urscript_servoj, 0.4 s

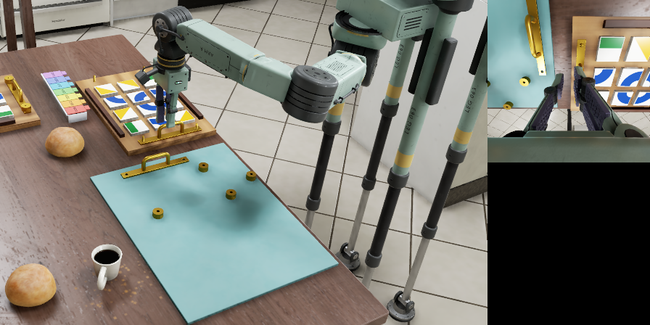R joints -36 102 83 111 77 92 -73, 652 -162 95, 0 0 -100, -5 -100 0, 18. Torso joints 574. Base. Camera 1369 1022 986, -51 -63 -59, -82 57 11
servoj([-0.6289, 1.7731, 1.4490, 1.9385, 1.3397, 1.6099, -1.2727])
rq_move(217)
set_torso([0.574])
set_base([0.000, 0.000, 0.0000])

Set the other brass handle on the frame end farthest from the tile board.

servoj([-0.6991, 1.7441, 1.4607, 1.7977, 1.3786, 1.6380, -1.0609])
set_torso([0.573])
set_base([0.000, 0.000, -0.0001])
